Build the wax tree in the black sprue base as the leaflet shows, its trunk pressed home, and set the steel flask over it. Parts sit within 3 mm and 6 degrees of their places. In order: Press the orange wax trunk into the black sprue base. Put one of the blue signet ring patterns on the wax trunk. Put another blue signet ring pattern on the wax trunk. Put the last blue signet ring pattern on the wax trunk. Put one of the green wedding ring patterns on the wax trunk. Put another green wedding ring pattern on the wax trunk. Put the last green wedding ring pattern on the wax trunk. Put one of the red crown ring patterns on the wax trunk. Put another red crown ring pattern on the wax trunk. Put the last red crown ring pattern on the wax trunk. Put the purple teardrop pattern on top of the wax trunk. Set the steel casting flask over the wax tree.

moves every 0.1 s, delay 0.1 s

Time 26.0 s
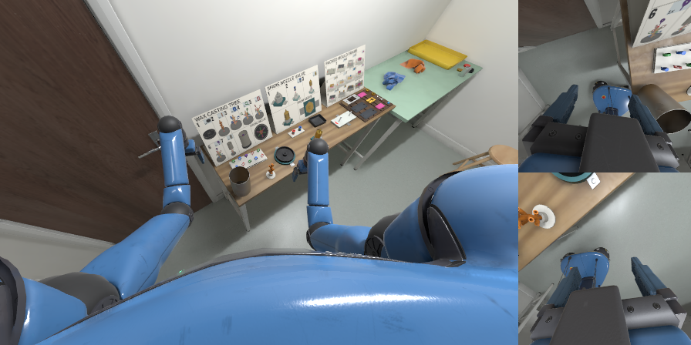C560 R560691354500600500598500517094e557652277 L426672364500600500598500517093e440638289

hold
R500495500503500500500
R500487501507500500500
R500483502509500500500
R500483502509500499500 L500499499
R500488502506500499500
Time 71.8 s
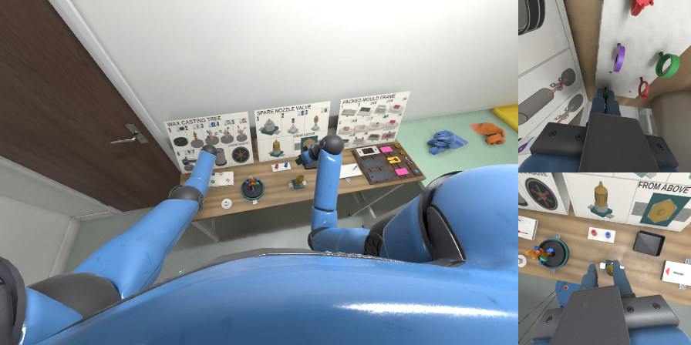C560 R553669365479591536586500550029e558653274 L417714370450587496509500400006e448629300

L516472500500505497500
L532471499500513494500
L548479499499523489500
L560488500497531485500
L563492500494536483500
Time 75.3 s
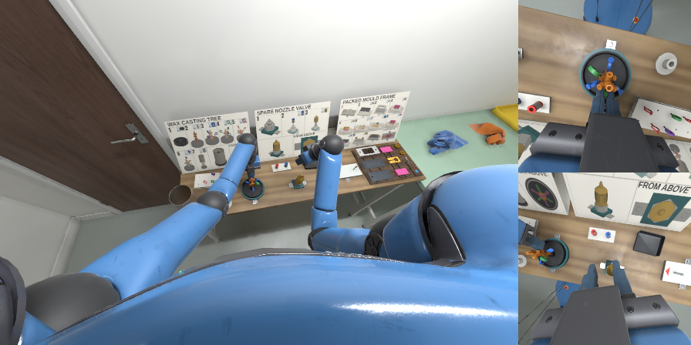C560 R553669365479591536586500550029e558653274 L495700359504598479402500481006e469630296

L501502499500500499520
hold
hold
hold
hold
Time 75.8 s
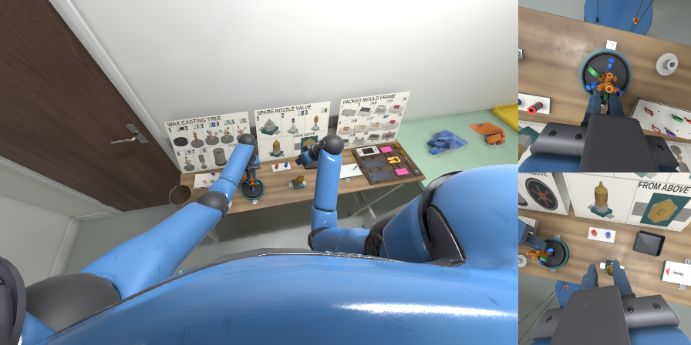C560 R553669365479591536586500550029e558653274 L495701359504598479402500481023e469630296

hold
L499497501
L497488507
L494480514502498501500
L487484518507486503500
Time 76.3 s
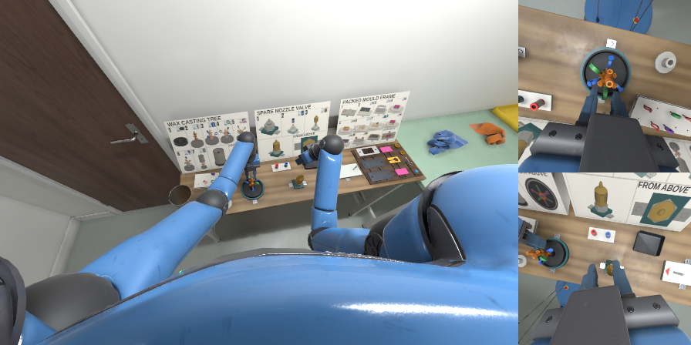C560 R553669365479591536586500550029e558653274 L494697361504598480402500480026e468630296

L478494517513473505500
L466502511516465507500
L457506504516462510500
L449508497514462513500
L445509494512463515500
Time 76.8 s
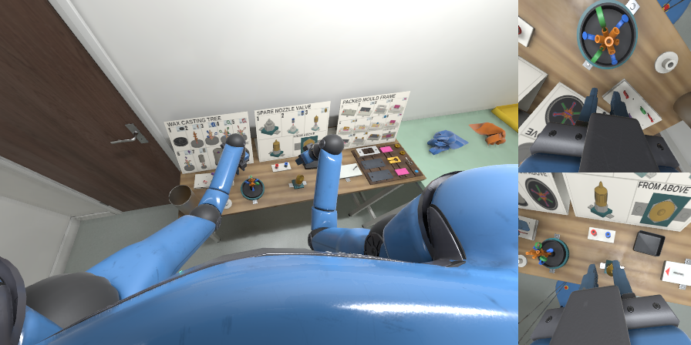C560 R553669365479591536586500550029e558653274 L477696367494600505429500430026e462638287

L448508493510463517500
L451507493508462518500
L450507491505462519500
L451508489502466518500
L464511492501477512500
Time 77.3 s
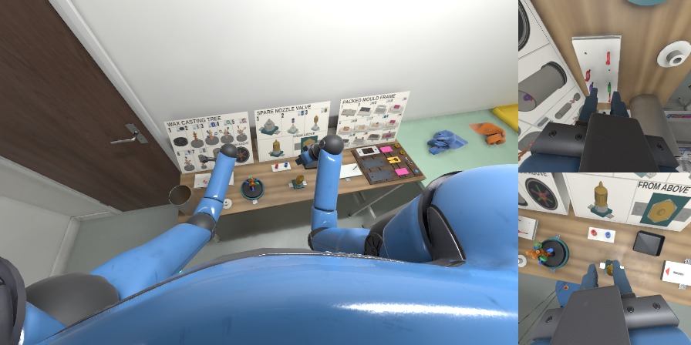C560 R553669365479591536586500550029e558653274 L448701362458591503493500400026e458642281

L479514495500489506500
L491510497499496503500
hold
hold
hold
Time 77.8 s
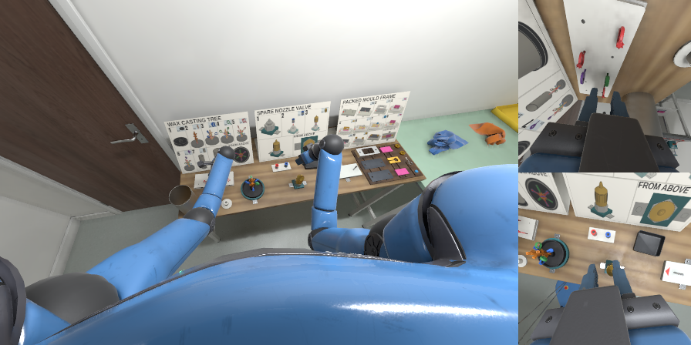C560 R553669365479591536586500550029e558653274 L440705360450586495510500400026e457640285

L500509500
L500518500
L500519499
L500516499
L500510500
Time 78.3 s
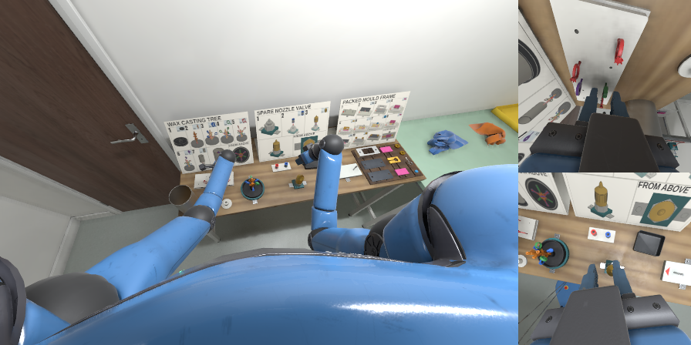C560 R553669365479591536586500550029e558653273 L440712360450586495510500400026e458639287

hold
hold
L500499499500500500473
hold
hold
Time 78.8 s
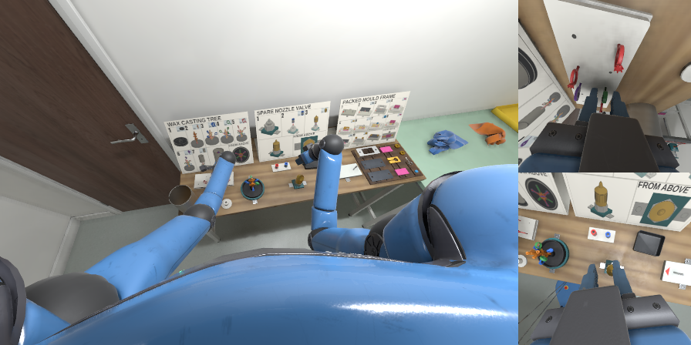C560 R553669365479591536586500550029e558653274 L440714360450586495510500400024e458639288

hold
hold
hold
hold
L500500500
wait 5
L499501500
hold
hold
L500491500
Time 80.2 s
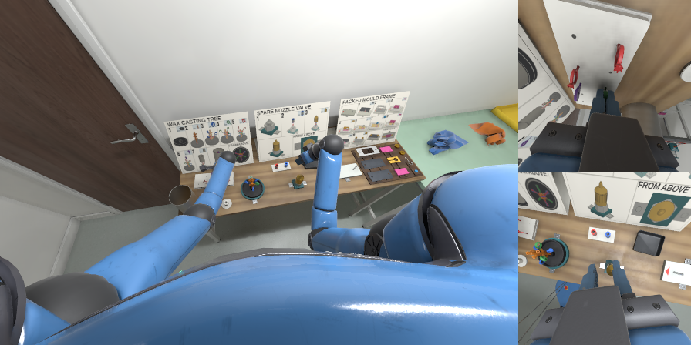C560 R553669365479591536586500550029e558653274 L439714360450586495510500400006e457638288

L502480499501499499500
L513472494501496495500
L527469487501492490500
L543476481504484482500
L555484477506478475500
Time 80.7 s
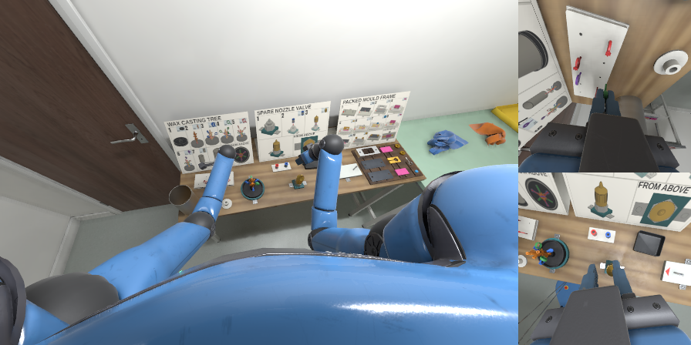C560 R553669365479591536586500550029e558653274 L448701356461592494519501402006e458642282

L560487477510475471500
L559488479512474471500
L556489481513477475500
L551491485512481480500
L538500493507489488500
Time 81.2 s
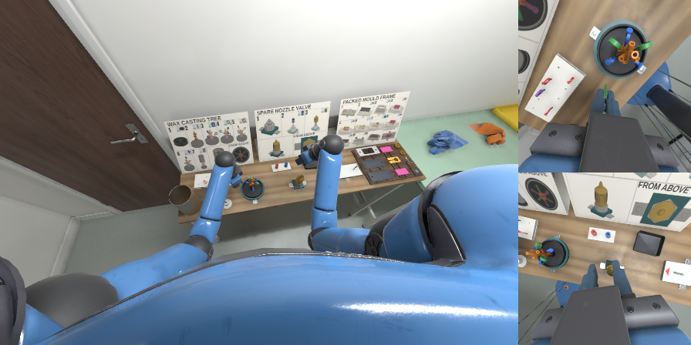C560 R553669365479591536586500550029e558653274 L479695345509599508560502420006e456650265

L524508502503496495500
L512508504
hold
hold
hold
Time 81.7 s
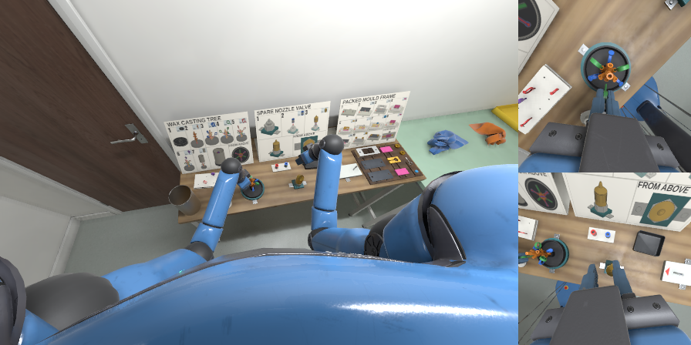C560 R553669365479591536586500550029e558653273 L488697345515598514565500424006e457651260

hold
hold
L503503503
L506507506
L507509506
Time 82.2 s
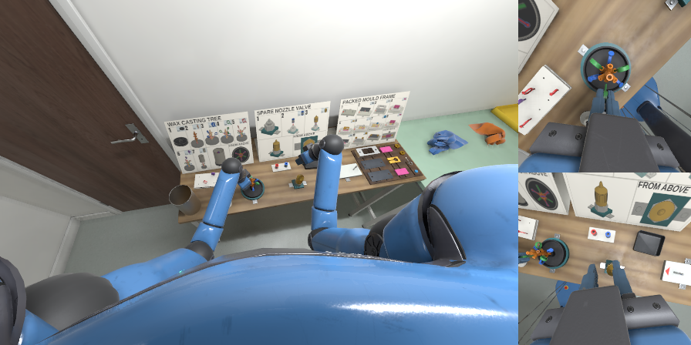C560 R553669365479591536586500550029e558653274 L489698346515598514565500424006e457651262

L506508505
L503505503
hold
hold
hold
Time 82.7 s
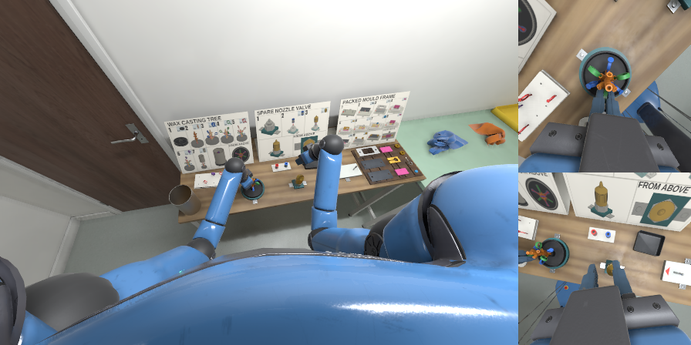C560 R553669365479591536586500550029e558653274 L491700348515598514565500424006e458650264

L501502500500500500520
hold
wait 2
L500500501
hold
L499497499
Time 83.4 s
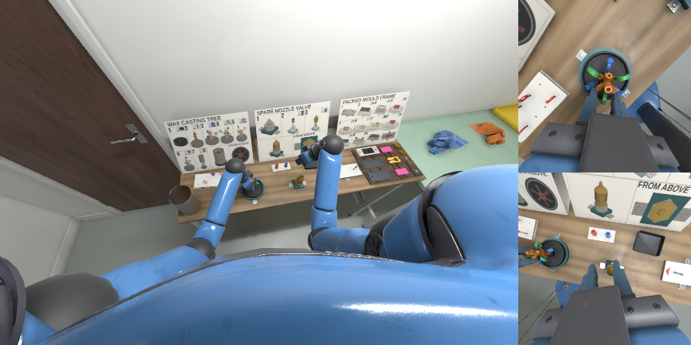C560 R553669365479591536586500550029e558653273 L491701348515598514565500424026e458650263

L494488496
L488479496499501501500
L479481502493510509500
L470488511487519519500
L463501519485524526500
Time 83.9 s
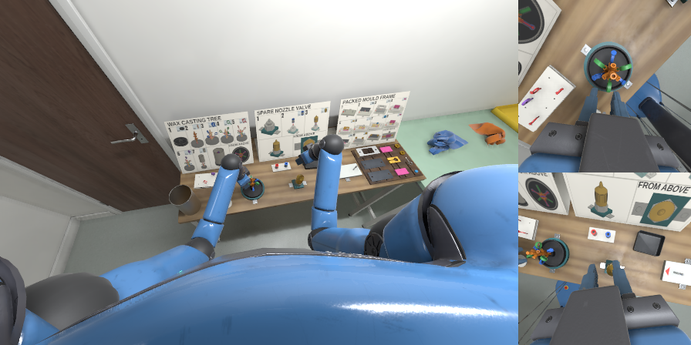C560 R553669365479591536586500550029e558653274 L486694347511599509560501420026e458649266

L460512524485526529500
L459517526488526531500
L462518525493525529500
L474519517496518520500
L486518509499509510500
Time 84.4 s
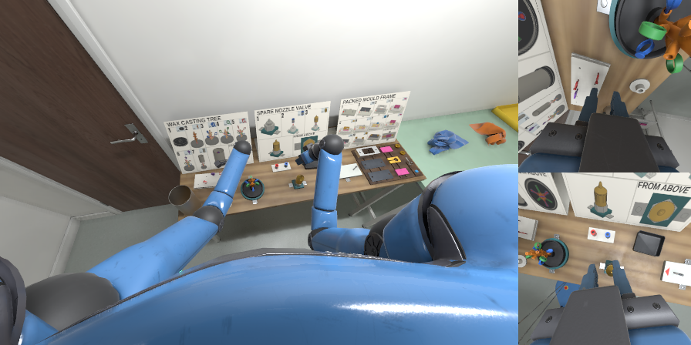C560 R553669365479591536586500550029e558653273 L464700359459591493517500402026e465637287

L494511504
hold
hold
hold
L500509500
